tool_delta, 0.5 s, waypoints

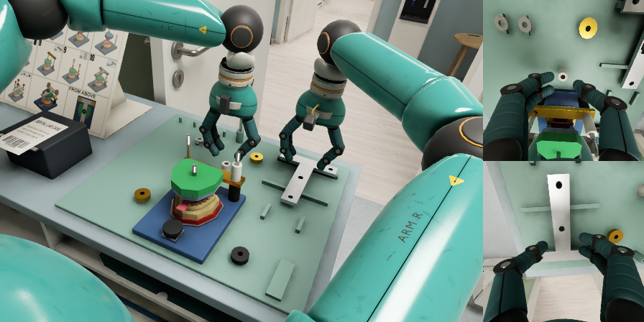R 167 399 565, -4 100 1, -91 -4 42, 48, tips 0 -33 146, 12 32 147, -12 32 147. L 7 390 560, -2 100 1, 91 3 -41, 29, tips 0 23 145, 12 -22 147, -12 -22 147. Base. Camera 467, 5 60 80, 100 -8 0

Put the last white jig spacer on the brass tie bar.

R500500500500500500501t500500500i500500500m500500500 L500500532500500500483t500492500i500510500m500510500 B500500500
